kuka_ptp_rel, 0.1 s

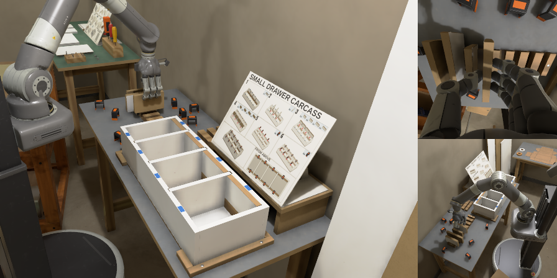R joints -16 34 -11 100 -3 54 93, 620 87 129, 1 3 -100, -30 -95 -4, 13, tips 0 -20 175, 30 17 178, 0 17 178, -30 17 178. Torso joints 762. Base. Camera -378 -1221 835, 64 58 -50, 69 -72 5

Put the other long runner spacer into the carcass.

PTP_REL {A1 0.73, A2 -2.46, A3 0.30, A4 0.28, A5 -1.71, A6 2.34, A7 0.48}
GRIP(0.4)
